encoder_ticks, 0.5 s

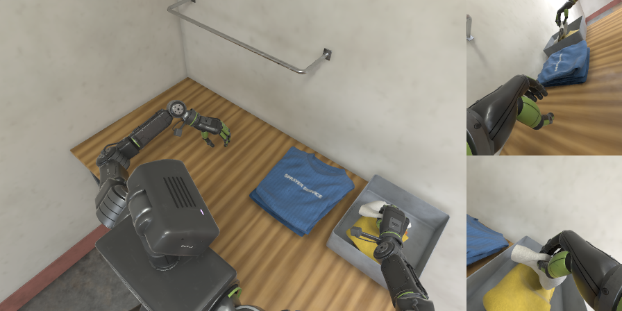R joints 109 55 -140 91 142 17 -27, 639 -310 977, 50 22 -83, 84 12 54, 7, tips 16 38 123, 21 61 126, 4 61 125, -12 56 122, -28 58 109. L joints 35 58 -20 87 101 -68 -48, 518 323 976, 16 -23 -96, -55 78 -28, 40, tips 15 -20 124, 21 -75 125, 4 -75 126, -13 -75 122, -27 -77 109. Torso joints 436. Base. Camera -87 -292 1924, 48 43 -76, 66 -75 0
3288,2678,454,3079,3664,2243,1744,7,16,38,123,21,61,126,4,61,125,-12,56,122,-28,58,109,2448,2707,1816,3042,3194,1270,1502,40,15,-20,124,21,-75,125,4,-75,126,-13,-75,122,-27,-77,109,436,0,0,2048

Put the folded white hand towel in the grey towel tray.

3256,2686,477,3073,3634,2227,1759,0,17,53,118,21,48,122,5,55,123,-12,55,121,-28,57,109,2448,2707,1816,3042,3194,1270,1502,40,15,-20,124,21,-74,125,4,-74,126,-13,-75,122,-27,-76,109,436,0,0,2048
